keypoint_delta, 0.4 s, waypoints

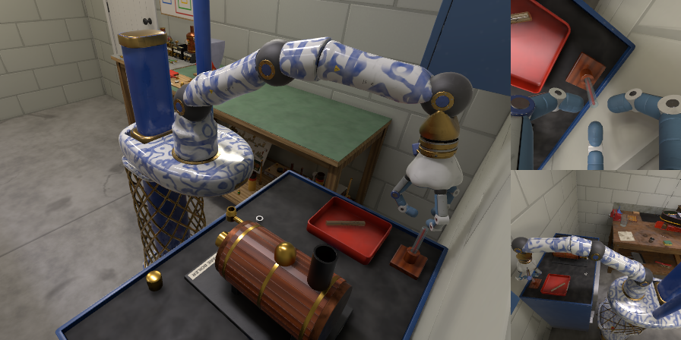R 366 413 449, 17 98 -13, 78 -22 -59, 31, tips 0 -24 133, 20 11 132, -21 11 133. Base. Camera 540, 3 57 82, 100 -5 0

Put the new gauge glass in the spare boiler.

R500510497504499497496501502t500504499i498499500m503499499 B501499500
